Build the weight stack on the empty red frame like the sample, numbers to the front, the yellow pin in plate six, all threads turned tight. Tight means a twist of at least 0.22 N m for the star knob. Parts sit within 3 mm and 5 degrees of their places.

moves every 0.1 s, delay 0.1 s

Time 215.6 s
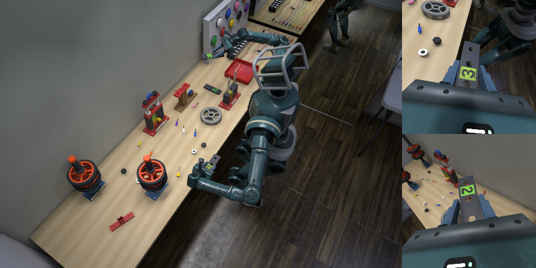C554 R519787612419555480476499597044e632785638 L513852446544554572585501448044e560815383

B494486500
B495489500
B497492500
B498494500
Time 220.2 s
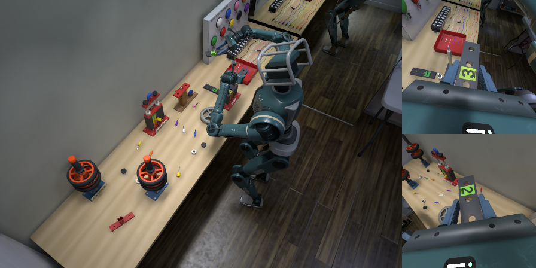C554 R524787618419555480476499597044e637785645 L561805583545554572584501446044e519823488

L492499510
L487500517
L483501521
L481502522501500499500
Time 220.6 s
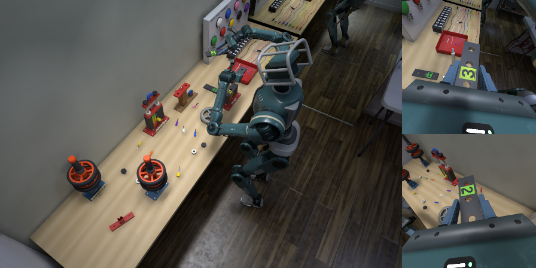C554 R524787618419555480476499597044e637785645 L558806587545554571584501446044e519822490

L483503521
L487508515
L494514507
L498517501
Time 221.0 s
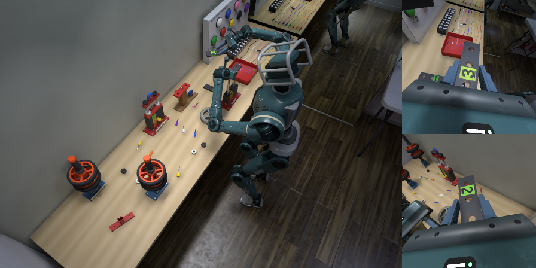C554 R524787618419555480476499597044e637785645 L550810597545553572584501446044e521822494

L500515499
L501513499
L501513499
L500518499
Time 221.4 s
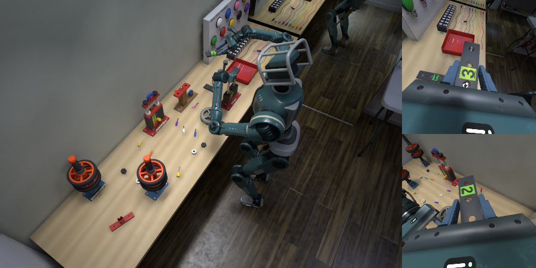C554 R524787618419555480476499597044e637785645 L550817597545553572584501446044e523826492

L500527499
L500534500
L500538500
L500538499501500500500
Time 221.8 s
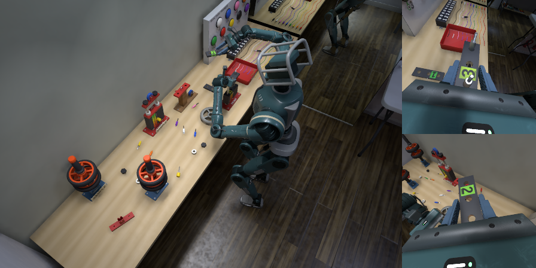C554 R524787618419555480476499597044e637785644 L549830597545553572584501446044e526833489

L500536499
L500529500
L500519500
L500512499
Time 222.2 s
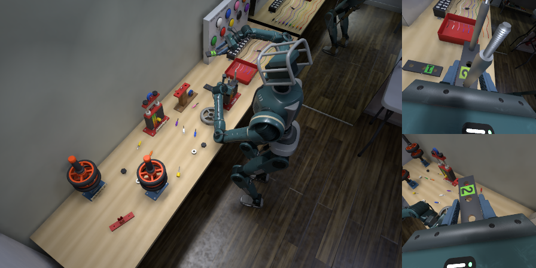C554 R524787618419555480476499597044e637785644 L550845597545553572584501446044e530839486

L500509499
L501505499
hold
hold
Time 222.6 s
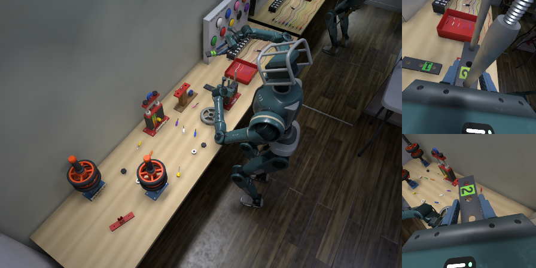C554 R524787618419555480476499597044e637785645 L550849597545553572584502446044e531840485

L500498500
hold
L500499500500500500518
L500499499
L500499499500500500522
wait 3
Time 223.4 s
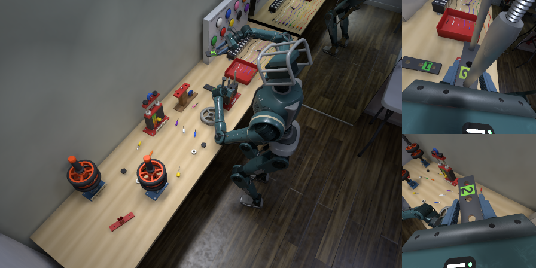C554 R524787618419555480476499597044e637785645 L550849597545553572584501446047e531840485

hold
hold
hold
hold
R504500498500499501500 L498497496
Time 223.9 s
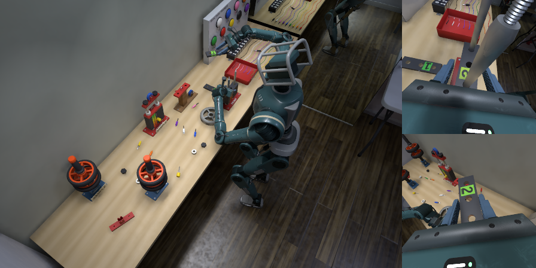C554 R525787618419555480476499597044e637785645 L550849597545553572584501446066e531840485

R509503494500496501500 L495491491
R516505490500493500500 L491485486
R523508486500490500500 L488482482
R530511482500485500500 L484483476500499500500
